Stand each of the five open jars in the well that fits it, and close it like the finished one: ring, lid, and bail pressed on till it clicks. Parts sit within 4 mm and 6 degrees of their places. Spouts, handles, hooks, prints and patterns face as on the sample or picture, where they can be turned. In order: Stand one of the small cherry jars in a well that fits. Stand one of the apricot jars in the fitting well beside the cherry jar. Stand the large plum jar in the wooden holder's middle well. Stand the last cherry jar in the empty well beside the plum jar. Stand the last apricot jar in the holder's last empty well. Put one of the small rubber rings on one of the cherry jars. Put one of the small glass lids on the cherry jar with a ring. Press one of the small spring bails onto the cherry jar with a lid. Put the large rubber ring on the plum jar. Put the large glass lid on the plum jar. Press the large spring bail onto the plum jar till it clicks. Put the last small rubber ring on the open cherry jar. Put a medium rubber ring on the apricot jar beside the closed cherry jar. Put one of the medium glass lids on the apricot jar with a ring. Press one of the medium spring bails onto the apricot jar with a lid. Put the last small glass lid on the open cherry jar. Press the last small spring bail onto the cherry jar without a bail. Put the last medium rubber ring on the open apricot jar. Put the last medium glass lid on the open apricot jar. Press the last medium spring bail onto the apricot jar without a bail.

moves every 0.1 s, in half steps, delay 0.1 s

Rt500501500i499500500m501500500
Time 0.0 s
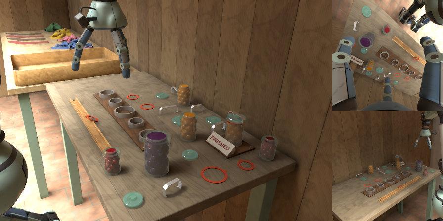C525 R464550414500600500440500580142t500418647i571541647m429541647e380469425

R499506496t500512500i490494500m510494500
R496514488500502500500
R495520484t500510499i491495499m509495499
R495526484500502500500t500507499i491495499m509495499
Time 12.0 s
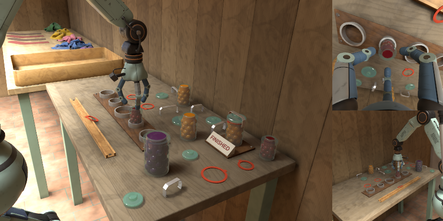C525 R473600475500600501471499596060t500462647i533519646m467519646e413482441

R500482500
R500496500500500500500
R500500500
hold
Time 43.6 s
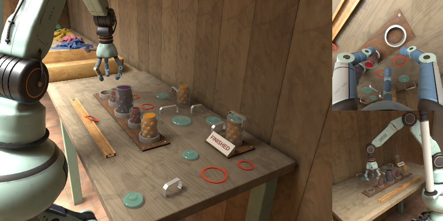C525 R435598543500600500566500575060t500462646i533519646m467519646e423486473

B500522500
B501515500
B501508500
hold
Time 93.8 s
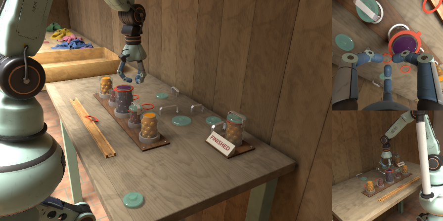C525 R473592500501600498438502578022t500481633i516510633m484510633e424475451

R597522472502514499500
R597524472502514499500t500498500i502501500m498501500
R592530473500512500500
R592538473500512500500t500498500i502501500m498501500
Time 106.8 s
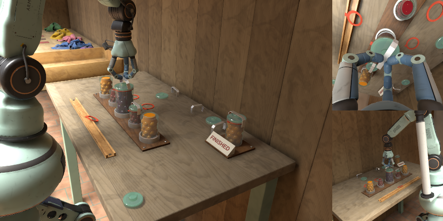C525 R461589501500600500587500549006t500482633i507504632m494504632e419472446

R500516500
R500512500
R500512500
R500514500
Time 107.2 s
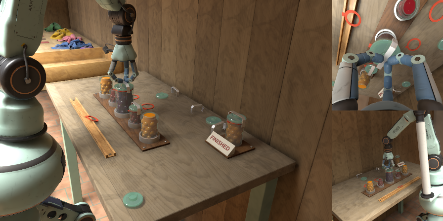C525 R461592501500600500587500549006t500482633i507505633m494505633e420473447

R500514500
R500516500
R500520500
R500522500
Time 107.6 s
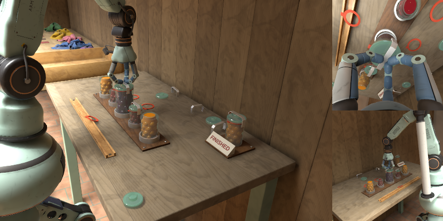C525 R461593501500600500587500549007t500482631i507505632m494505632e420473448

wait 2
R500512500m504496498
R500506500t500502500i500499499m500498499
R500504500t500498501i508503501m492503501
R500502500t500495501i513506501m486506501
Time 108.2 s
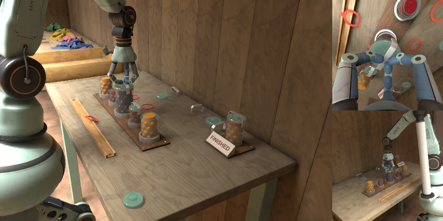C525 R461593500500600500587500549007t500482631i507505632m494505632e420473448

R501500502t500494502i514507502m485507502
R501498502t500493503i512506502m486507502
R500498500i505503500m495503500
R499496498t500496502i501500500m499500500
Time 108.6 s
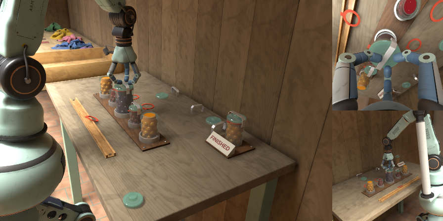C525 R461593501500600500587500549029t500478632i520511633m480512633e420473448

R500490500
R498482501t500505499i496498500m504497500
R497468500500492503500t500504499i498499500m502499500
R490458497498480504500t500504498i497499498m503499498
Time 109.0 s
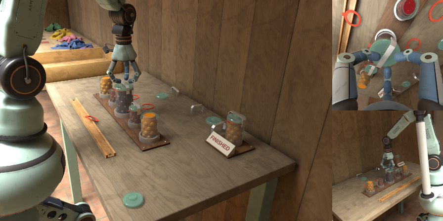C525 R461590501499600500587500550029t500477633i519511633m480511633e419472446

R460470487496460508500t500503500i498499500m503499500
R427488480495442514500t500501499i498499499m502499499
R414502475496432515500t500502499i496497498m504497498
R414512475499428516500t500500499i499499500m501499500
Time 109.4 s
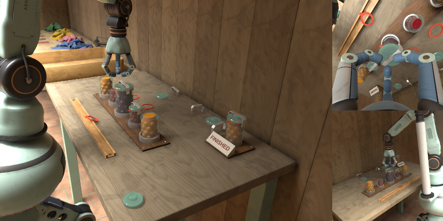C525 R452584498494600497570506571024t500480632i517510632m483510632e415471442

R418516477500428517500t500502499i497498499m503498499
R423522478502428516500t500500501i500500501m500500501
R437542483503428518500t500502500i497499499m503499499
R456562488504430519500t500500501i502501501m498501501
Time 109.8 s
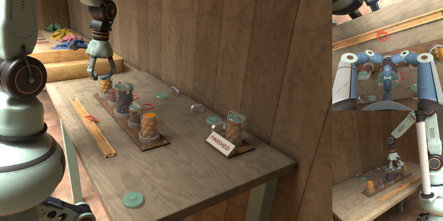C525 R434588493486599492522511597019t500481631i515508631m485508631e412470438

R475580494507430520500i502501501
R489590498508430521500t500499501
R497592500508434521500m499501501
R501588502509444518500
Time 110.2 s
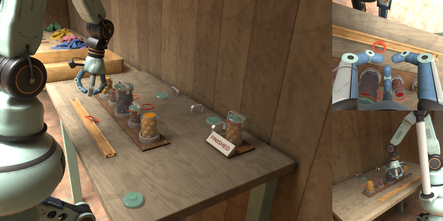C525 R427604491477596487469505595021t500481632i516509632m484509632e419474452

R502570499506462515500
R502546499503480508500
R500524500
R500506500502498499500
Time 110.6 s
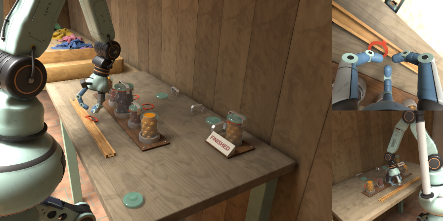C525 R427620491471594483441496581022t500481633i516509632m484510632e430482467

hold
hold
R496506498
R495514496501500502500
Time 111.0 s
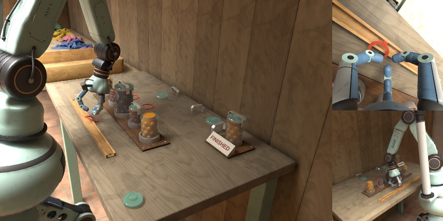C525 R427620491471594484441496581022t500481633i516509632m484510632e430482467

R494518495
R495518496
R496512498
R496508498t500505500i496498501m504497500
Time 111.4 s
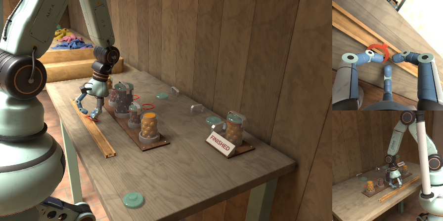C525 R426623490471594484441495581022t500481633i516509632m484510632e431484468

hold
R500504500t500505500i496498500m504497500
Rt500504501i495497500m504498500
Rt500503501i495497500m504498500
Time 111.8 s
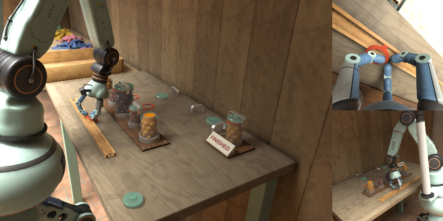C525 R426624490471594484441495581012t500487632i513507633m488507633e431485469

Rt500503501m504498500
R497502500t500498501i495497500m502499500
Rt500500499i497498498m502498498
Rt500502498i495497495m504498496
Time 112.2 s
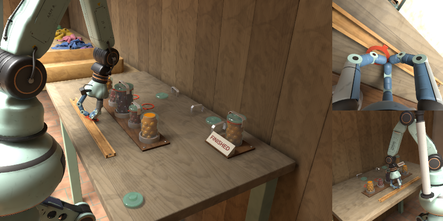C525 R426624490471594484441495581006t500489632i509505634m490506633e431484469

R500500500i496498496
R500488500t500503499m504498497
R500470500502500496500i498498499
R502444506505500494500
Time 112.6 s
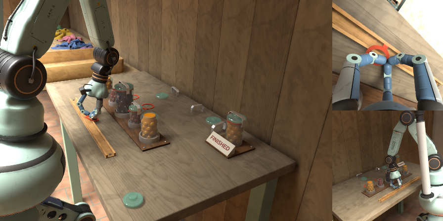C525 R426623490471594484441495581005t500488632i508505632m491505632e431484468

R506424518507500490500
R513418538508500487500
R521426557509500486500
R530442573509500486500
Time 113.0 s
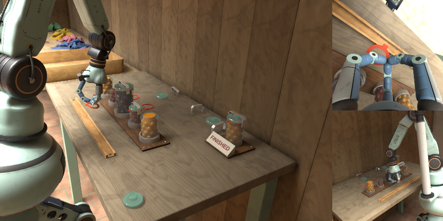C525 R427609494478597489441496581005t500488632i508505632m492505632e422476456

R534456585509500486500t500504498i499497499m502497499
R535472589510500487500
R537480592512500486500
R536490588509500486500
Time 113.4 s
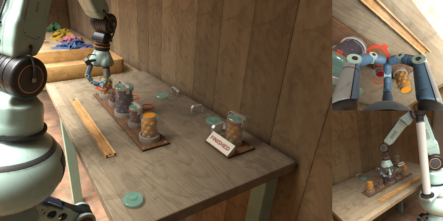C525 R434599512488599495440497580005t500488632i508505632m492505632e420475456

R533502580509500486500
R520518553508500491500
R510528523505500496500
R504520505
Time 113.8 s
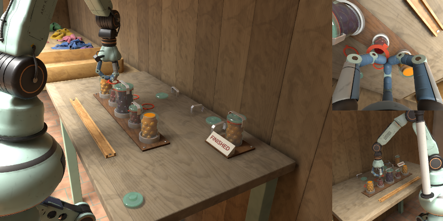C525 R441599528497600501440497580004t500488632i508505632m492505632e422479465

R500506500502500499500
hold
hold
R503510498503502500500
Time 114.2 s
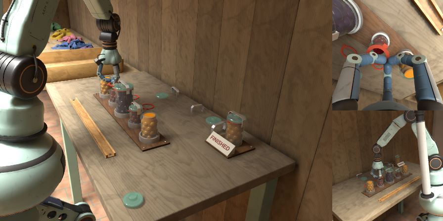C525 R442602529498600502440497580004t500488632i508505632m492505632e423480466

R505518494505504504500
R502518493t500504497i500496499m501497498
R500514497
R498512501
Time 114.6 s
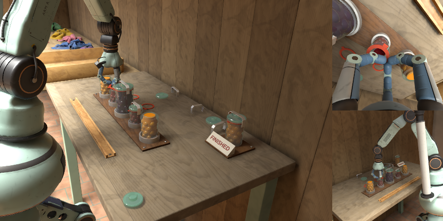C525 R442604528497600505442494581004t500488632i508505632m492505632e424480466

R500510503
R498506501
R498504501t500503497i500498499m501498499
Rt500501499i500499500m500499500
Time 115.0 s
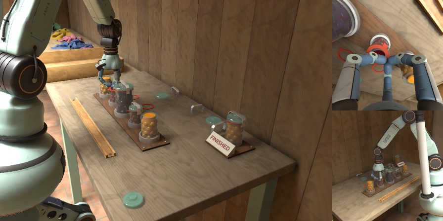C525 R442607528497600505442494581005t500488632i508505632m492505632e424481468

R500502503t500499500i501501500m499501500
Rt500497500i503502500m497502500
Rt500494500i505503500m495503500
Ri507504500m494503500
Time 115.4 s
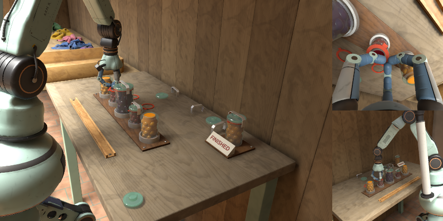C525 R442607528497600505442494581007t500487632i509505632m491505632e424481468

hold
hold
R500488500t500499500i502501500m498502500
R506474498500496500500
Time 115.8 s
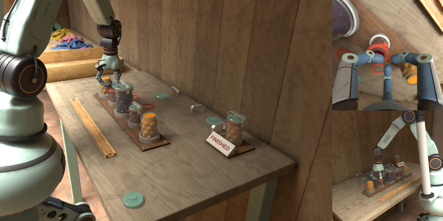C525 R442607528497600505442494581019t500482632i515509632m485508632e424481468

R530472497499486498500
R559480495498476497500
R581500494498466497500
R591520494498460497500
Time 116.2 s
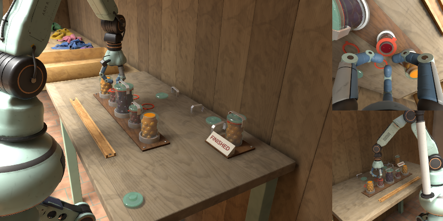C525 R451602528497600504431496573021t500481632i516510632m484510632e427481467

R591536494496456495500
R582550496496456495500
R565566496498458497500
R543572497498466497500
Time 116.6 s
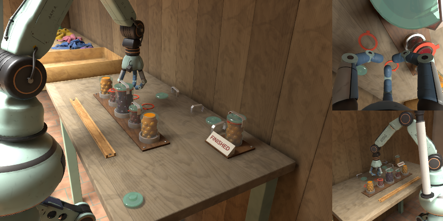C525 R467609526498600501414498550022t500481632i516510632m484510632e434487471

R522560499499478496500
R507544500500488497500
R500522500
hold
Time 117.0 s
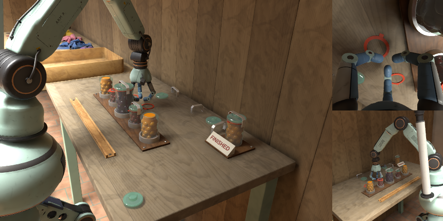C525 R473622526500600500406500534022t500481632i516510632m484510632e441495477

hold
R500500500
R500502500
R499508498
R499514496
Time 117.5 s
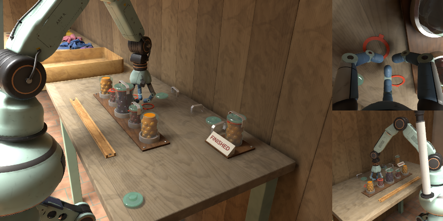C525 R473623526500600500406500534022t500481632i516510632m484510632e441495478

R500518497
R500518500
R500514500
R500508500t500505500i496498500m504497500
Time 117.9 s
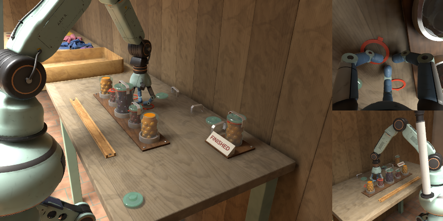C525 R473627526500600500406500534022t500481632i516510632m484510632e442497479

R500506500
Ri496498500
R500502500t500504500i496497500m504498500
Rm504498501
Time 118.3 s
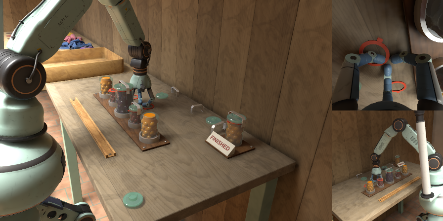C525 R473628526500600500406500534013t500486632i513508632m487507632e442497479

Rt500504501i496498501
Rt500504500i496498500m504498500
Rt500500499i499499499m501499499
Rt500502497i497497496m504497496
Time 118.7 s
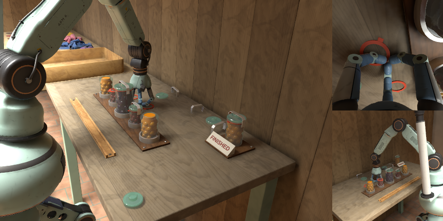C525 R473627526500600500406500534007t500489633i510506633m490506633e442497479

R500502500i496497496m505497496
R500484500500502500500t500503498m504497497
R500462500500504500500i498498499
R500434500500506500500t500502499i499498499m501498499
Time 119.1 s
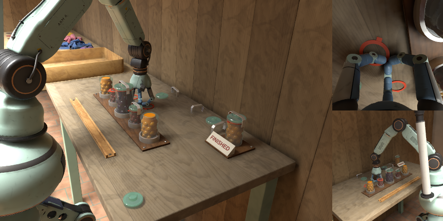C525 R473626526500600500406500534006t500488632i508506632m492506632e442497479

R500408500499510498500
R500396500499512498500
R499394498498512501500t500503498
R500390497500514503500t500504498i498497499m502497499
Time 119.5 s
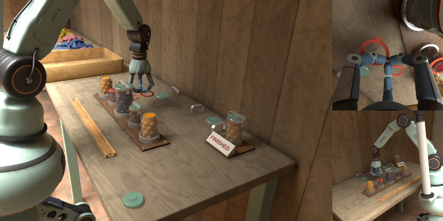C525 R473605526501600500409501542006t500488633i509506632m492506632e434486469

R500394493500514500500i498497498m502497498
R502394486500516500500
R503394478498516501500t500504497
R506400465498516501500i498497498m502497498
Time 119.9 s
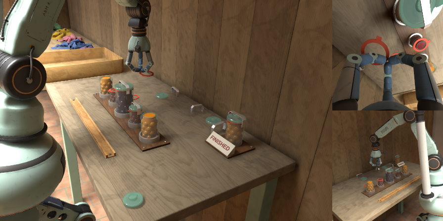C525 R473585524501600500414500550006t500488633i509505632m492506632e429480461

R507408450500516500500
R510426430500516500500
R513442415498518501500
R516452408498518501500
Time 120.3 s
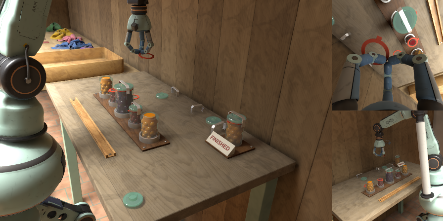C525 R475565513501600501420500560006t500488633i509505632m492505632e422474450

R517456402498518501500
R515458401497516500500
R516456398497518500500i499497499m501497499
R515458401497518500500
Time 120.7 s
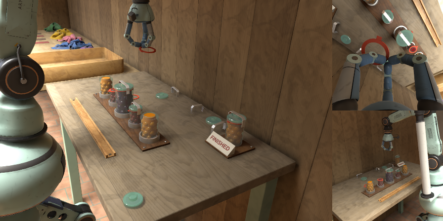C525 R478555492500600500429500571006t500488633i509505632m492505632e413470439

R517462402497518500500
R517476402497516500500
R516498405500516500500
R513540425500516500500
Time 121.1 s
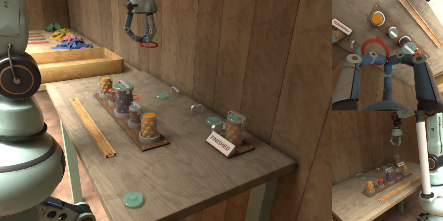C525 R481547471500600500439500579006t500488633i509505632m492505632e404468434

R510580450497516500500t500505496
R507602472497516500500
R504608485497514500500
R502608493499514498500
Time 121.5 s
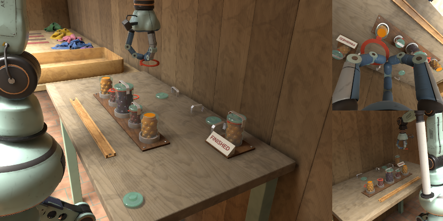C525 R484564458500600500451500587006t500488633i509505632m492505632e407469436

R502610499499514498500
R500606500500512500500
R500598500500510500500
R500576500502508499500
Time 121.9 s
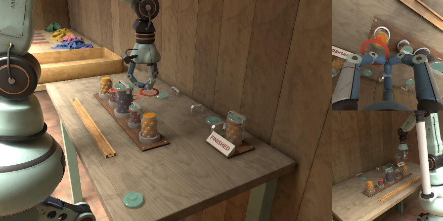C525 R484585458500600499458501591006t500488633i509505632m492505632e416470438

R500550500
R500524500499502498500
R500506500
hold
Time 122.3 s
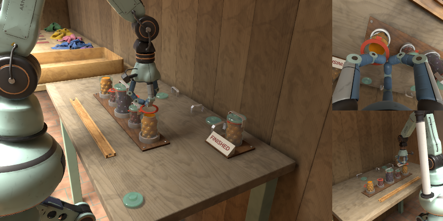C525 R484597458500600499462501592006t500488633i509505632m492505632e424473441

hold
R503508500507508502500
R507514500511516504500
R506516498507512502500
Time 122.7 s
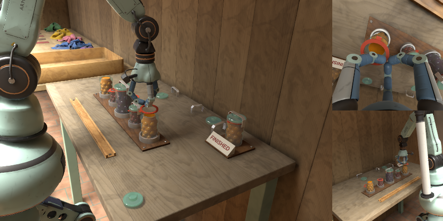C525 R484598458499600502466498594006t500488633i509505632m492505632e426473441

R502514499503504500500
R500512500
R500508500
R500506503
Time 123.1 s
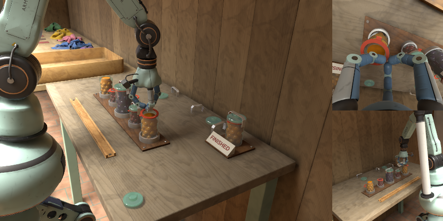C525 R485601458499600504469495595006t500488633i509505632m492505632e428474441

R500504503t500504497i500497499m500497499
R500504503t500501499i500499500m500499500
Rt500499500i501501500m499501500
Rt500497500i503502500m497502500
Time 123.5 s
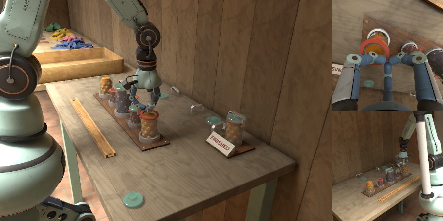C525 R484602458499600504469496595006t500487633i509505632m492505632e428474442

Rt500494500i505503500m495503500
Rt500495500i506503500m494503500
hold
R500498500t500501500i501500501m499500501
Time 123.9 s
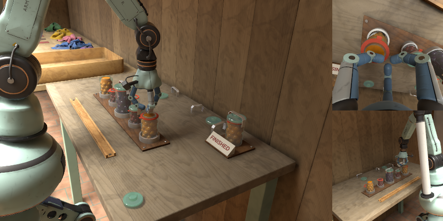C525 R484602458499600504469496595015t500482633i513508632m488508632e428474442

R500488500
R507476502500498500500t500501500i500500501m500500501
R531476514500492500500m499500500
R557486529499488498500t500499500i502501500m498501500
